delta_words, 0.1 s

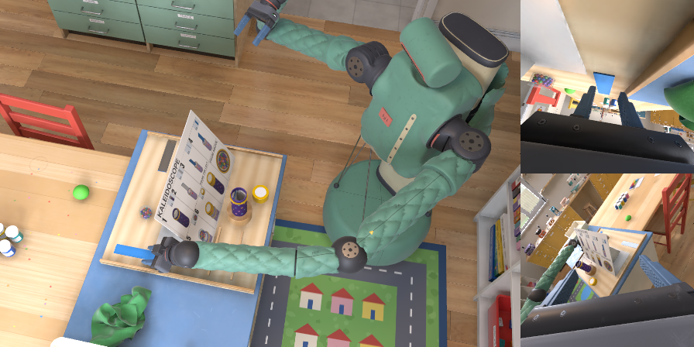R -24 1332 1306, -58 48 -66, -55 38 75, 110. L -350 1700 654, -72 65 23, -30 0 -95, 41. Base. Camera 1744, 1 87 50, 100 -2 0

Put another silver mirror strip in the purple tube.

R right 1 L right 1 up 1 away 1 tipaway 0 B500500500
